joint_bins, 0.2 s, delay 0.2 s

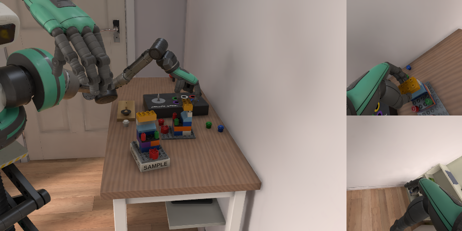R joints 141 16 -76 75 -95 103 -122, 536 -1 385, 0 0 -100, 100 0 0, 96, tips 15 -12 123, 21 106 124, 4 106 125, -13 107 122, -28 104 102. L joints 7 62 45 114 48 -100 33, 442 557 128, 2 0 -100, -76 -65 -2, 26, tips 15 -25 124, 23 -66 126, 7 -66 125, -10 -42 56, -22 -42 51. Torso joints 133. Base. Camera 905 -316 537, -46 78 -43, 85 53 4

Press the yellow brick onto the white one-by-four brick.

128 127 128 127 128 128 128 255 128 128 128 128 128 128 128 128 128 128 128 128 128 128 128 126 125 127 128 126 131 127 30 128 128 128 128 128 128 128 128 128 128 128 128 128 128 128 128 128 128 128
